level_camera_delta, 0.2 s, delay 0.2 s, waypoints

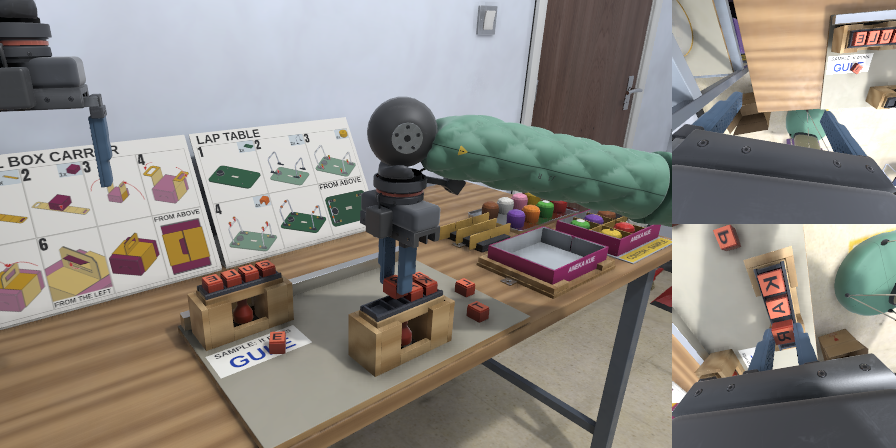R 83 315 612, 0 100 0, 57 0 -82, 27. L -309 131 489, 0 100 0, 95 0 30, 110. Camera 1227, 0 35 94, 100 1 0

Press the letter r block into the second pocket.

R500520500500499501473 L500500500500500500500
